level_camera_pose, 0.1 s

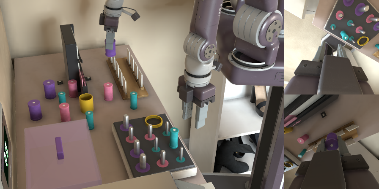R -124 688 1385, -13 99 1, 3 -1 100, 40. L 143 662 871, 0 100 0, -59 0 81, 41. Base. Camera 1616, 0 56 83, 100 0 0
R469672596487599501503499600040 L536666468500600500441500581041 B500500500

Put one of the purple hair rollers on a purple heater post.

R472672583487599499491500600030
